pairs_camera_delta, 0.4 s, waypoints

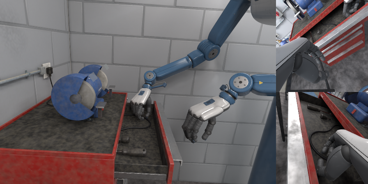R 40 172 1068, 8 98 18, -61 19 -77, 12, tips 25 43 154, 25 90 156, 9 61 105, -14 57 94, -30 56 84. L 266 193 753, -6 96 29, 100 5 2, 40, tips 21 -36 177, 30 -97 178, 6 -97 178, -18 -98 173, -39 -101 155. Camera 1315, 6 -96 -28

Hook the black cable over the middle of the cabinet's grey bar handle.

R: position x=+1 y=+3 z=+1 rotation rx=+0.2 ry=+0.5 rz=-0.1 grip=-7 thumb thumb_x=-1 thumb_y=+4 thumb_z=+1 index index_x=+0 index_y=-6 index_z=+1 middle middle_x=+0 middle_y=+0 middle_z=+0 ring ring_x=+0 ring_y=+0 ring_z=+0 little little_x=+1 little_y=-1 little_z=+0 | L: position x=+0 y=+0 z=+0 rotation rx=-0.2 ry=+0.5 rz=+0.2 grip=+1 thumb thumb_x=+0 thumb_y=+0 thumb_z=+0 index index_x=+0 index_y=+0 index_z=+0 middle middle_x=+0 middle_y=+0 middle_z=+0 ring ring_x=+0 ring_y=+0 ring_z=+0 little little_x=+0 little_y=+0 little_z=+0
